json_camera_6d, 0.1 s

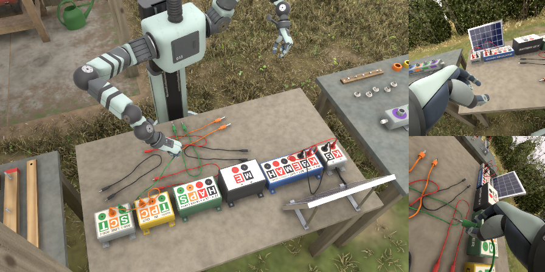R -120 75 1286, 2 57 82, 100 5 -5, 4, tips 13 27 105, 13 50 106, 5 38 53, -8 36 47. L 348 -391 1496, -41 78 48, -65 -62 44, 14, tips 13 -20 104, 13 -58 105, 6 -37 62, -9 -34 55. Base. Camera 1238, 0 -58 -81
{"right": {"position": [-0.120, 0.075, 1.286], "rotation": [0.068, -0.820, 0.568, 0.998, 0.047, -0.053], "gripper": 0.004, "thumb": [0.013, 0.027, 0.105], "index": [0.013, 0.050, 0.106], "middle": [0.005, 0.038, 0.053], "ring": [-0.008, 0.036, 0.047]}, "left": {"position": [0.348, -0.391, 1.496], "rotation": [-0.634, 0.131, -0.762, -0.655, -0.616, 0.439], "gripper": 0.014, "thumb": [0.013, -0.020, 0.104], "index": [0.013, -0.058, 0.105], "middle": [0.006, -0.037, 0.062], "ring": [-0.009, -0.034, 0.055]}, "base": [0.000, 0.000, 0.000]}

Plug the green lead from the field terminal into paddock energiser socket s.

{"right": {"position": [-0.118, 0.082, 1.266], "rotation": [-0.001, -0.736, 0.677, 1.000, -0.014, -0.014], "gripper": 0.000, "thumb": [0.015, 0.041, 0.101], "index": [0.015, 0.038, 0.102], "middle": [0.005, 0.038, 0.053], "ring": [-0.008, 0.037, 0.047]}, "left": {"position": [0.347, -0.391, 1.496], "rotation": [-0.634, 0.131, -0.762, -0.655, -0.615, 0.439], "gripper": 0.014, "thumb": [0.013, -0.021, 0.104], "index": [0.013, -0.058, 0.105], "middle": [0.005, -0.037, 0.062], "ring": [-0.009, -0.034, 0.055]}, "base": [0.000, 0.000, 0.000]}
